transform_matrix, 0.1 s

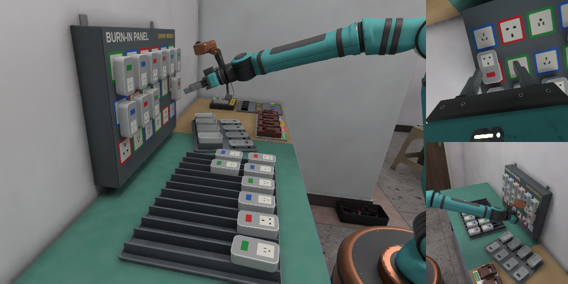R 752 -579 228, 83 -37 -41, 41 91 1, 68. Camera 927 427 437, -25 -89 -39, -97 25 4
matrix: -0.374 0.410 0.832 0.752 0.178 0.912 -0.369 -0.579 -0.910 0.009 -0.414 0.228; gripper: 0.068

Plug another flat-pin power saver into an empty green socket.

matrix: -0.504 0.412 0.759 0.743 0.242 0.911 -0.333 -0.545 -0.829 0.016 -0.559 0.215
